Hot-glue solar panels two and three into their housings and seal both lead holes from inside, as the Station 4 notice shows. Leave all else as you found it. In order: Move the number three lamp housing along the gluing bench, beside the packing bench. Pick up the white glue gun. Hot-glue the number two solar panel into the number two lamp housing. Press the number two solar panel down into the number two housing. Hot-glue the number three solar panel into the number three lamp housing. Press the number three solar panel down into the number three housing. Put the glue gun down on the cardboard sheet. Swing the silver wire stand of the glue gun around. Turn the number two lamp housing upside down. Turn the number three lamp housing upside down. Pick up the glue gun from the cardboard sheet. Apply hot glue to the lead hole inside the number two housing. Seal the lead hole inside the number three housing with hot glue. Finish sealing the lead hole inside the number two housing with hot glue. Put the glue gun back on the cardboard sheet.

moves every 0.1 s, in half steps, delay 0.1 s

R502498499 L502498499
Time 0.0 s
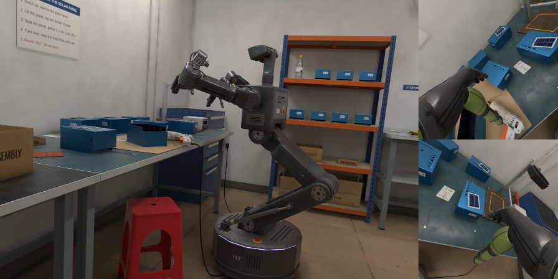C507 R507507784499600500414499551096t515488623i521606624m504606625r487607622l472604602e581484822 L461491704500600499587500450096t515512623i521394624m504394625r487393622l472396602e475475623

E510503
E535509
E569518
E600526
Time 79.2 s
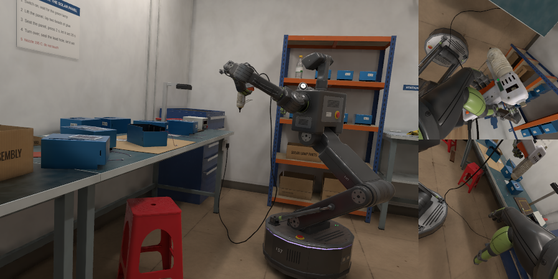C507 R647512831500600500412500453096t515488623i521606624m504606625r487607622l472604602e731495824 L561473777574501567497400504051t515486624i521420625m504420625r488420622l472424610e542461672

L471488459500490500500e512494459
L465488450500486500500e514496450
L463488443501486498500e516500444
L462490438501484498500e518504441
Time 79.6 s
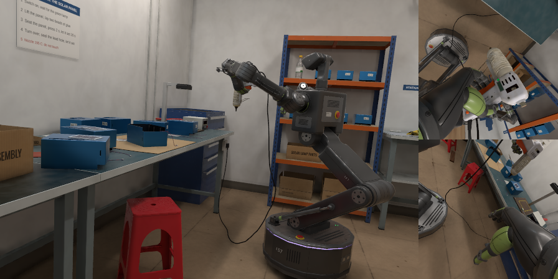C507 R647512830500600500412500453096t515488623i521606624m504606625r487607622l472604602e731495824 L554471768568501574497400505051t515486624i521420625m504420625r488420622l472424610e544460664

L465492434500484500500l500499500e518510441
L470496438500486500500e519510446
L477498444500490500500e517512452
L481500452500490500500e515514458
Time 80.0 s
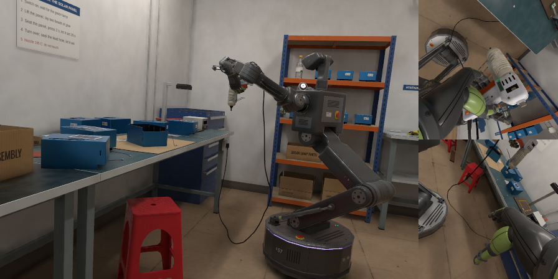C507 R647512830500600500412500453096t515488623i521606624m504606625r487607622l472604602e731496824 L546471755559501581496400504051t515486624i521420625m504420625r488420622l472423610e548462651

L486502459500492500500m500505499l500499500e514512465
L493502469500496500500e511508476
L496500479502498501500e507506485
L497498490502498501500e502506491
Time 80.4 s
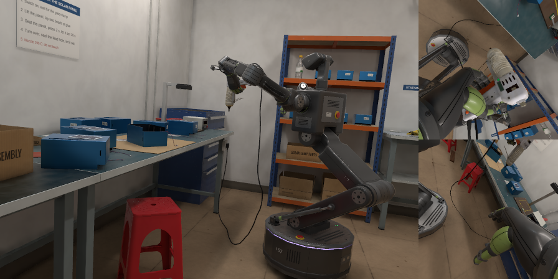C507 R647512830500600500412500453096t515488623i521606624m504606625r487607622l472604602e731496824 L543472747555501583496400504051t515486624i521420625m504420625r488420622l473422610e551465644

Ll500499500
hold
L503498500
hold
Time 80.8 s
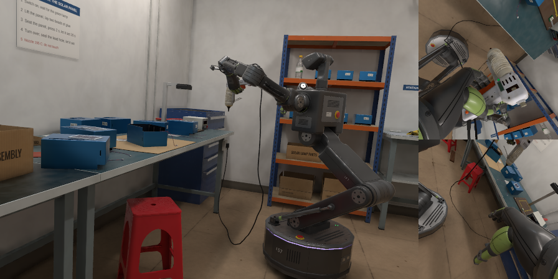C507 R647512830500600500412500453096t515488623i521606624m504606625r487607622l472604602e731495824 L542472747555501584496400503051t515486624i521420625m504420625r488420622l473421610e551466643

Ll500498500
L498496486500496500500e497522490
L495496468500492500500e496546479
L487496442501484498500e496582466
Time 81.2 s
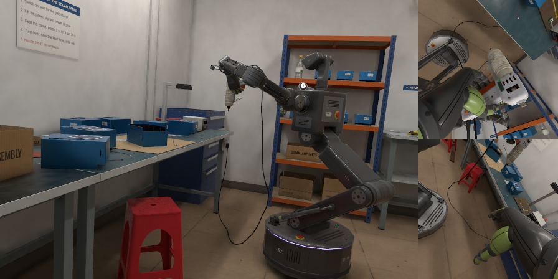C507 R647512831500600500412500453096t515488623i521606624m504606625r487607622l472604602e731495824 L542472745553501585496400504051t515486624i521420625m504420625r488420622l473420610e551467642

L480494418501478498500r499501500l500498500e488630470
L479494410501476498500e476660504
L478496414498476499500e474646533
L479500430498478499500e487596530
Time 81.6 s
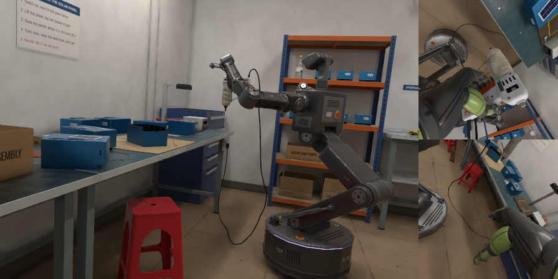C507 R647512830500600500412500453096t515488623i521606624m504606625r487607622l472604602e731495824 L536471728538501592496400502051t515486624i521419625m504420625r487420622l473418610e548493638

L487496449500484500500l500498500e496552518
L495498471e502522504
L500496490500498500500e502504497
hold
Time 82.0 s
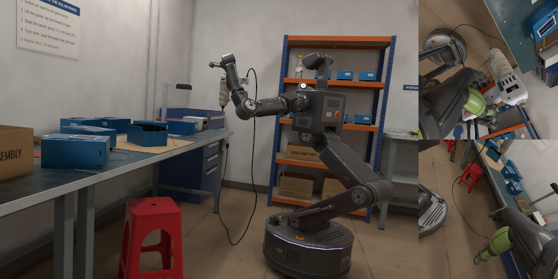C507 R647512830500600500412500453096t515488623i521606624m504606625r487607622l472604602e731495824 L533472718529501596495400502051t515486624i521419625m504420625r487420622l473416610e547507642

Li500506500r501502500l500499500
hold
hold
hold
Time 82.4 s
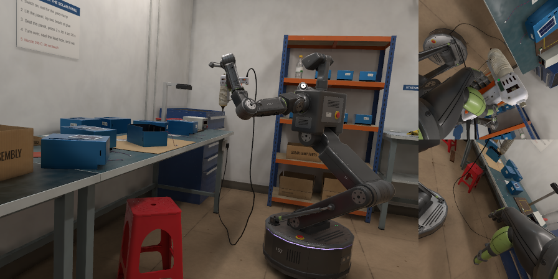C507 R647512830500600500412500453096t515488623i521606624m504606625r487607622l472604602e731496824 L533472718529501596495400503051t515486624i521419625m504420625r487420622l473415610e547507642

L504494501
hold
hold
hold
